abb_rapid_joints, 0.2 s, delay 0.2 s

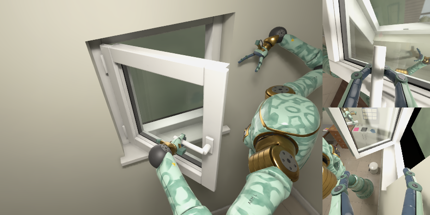R joints 83 130 -42 124 -23 79 -133, 163 -285 1600, 50 63 -59, 80 -60 5, 83, tips 0 -50 96, 0 49 97. L joints 125 79 -118 120 -28 59 -72, 296 139 1486, -2 -87 -49, -10 -49 87, 0, tips 0 7 97, 0 2 94. Torso joints 757. Camera 93 568 1993, 44 -68 -59, -88 -47 -11
T_ROB_R: MoveAbsJ [82.7,129.7,-42.1,124.3,-23.0,79.5,-132.6], vmax, fine, tool0;
T_ROB_R: g_MoveTo 83.2;
T_ROB_R: Set_thumb [0.0,-49.5,96.4];
T_ROB_R: Set_index [0.0,49.0,96.9];
T_ROB_L: MoveAbsJ [124.9,79.0,-117.8,120.1,-28.3,58.9,-71.5], vmax, fine, tool0;
T_ROB_L: g_MoveTo 0.0;
T_ROB_L: Set_thumb [0.0,6.5,96.6];
T_ROB_L: Set_index [0.0,2.1,94.2];
Set_torso [756.7];

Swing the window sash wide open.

T_ROB_L: MoveAbsJ [120.5,79.9,-115.1,100.9,-25.0,75.5,-88.2], vmax, fine, tool0;
T_ROB_L: Set_thumb [0.0,-20.0,76.0];
T_ROB_L: Set_index [0.0,30.1,65.7];
